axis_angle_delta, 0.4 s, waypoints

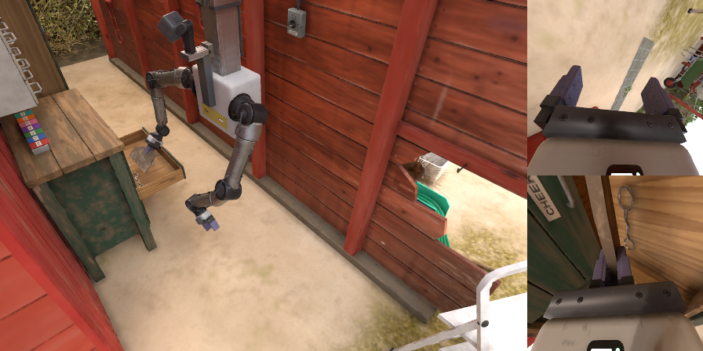R 271 -573 536, 77 1 -64, -64 2 -76, 11. L 271 120 402, -13 65 -75, -6 75 66, 94. Base. Camera 809 1194 1830, -49 -56 -67, -75 66 -2

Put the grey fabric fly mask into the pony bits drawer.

right position: 0.2 0.0 -0.9; rotation: -0.52 -0.62 -0.59 0.1; gripper: 0.0
left position: 0.0 0.0 0.0
base: 0.0 0.0 0.0
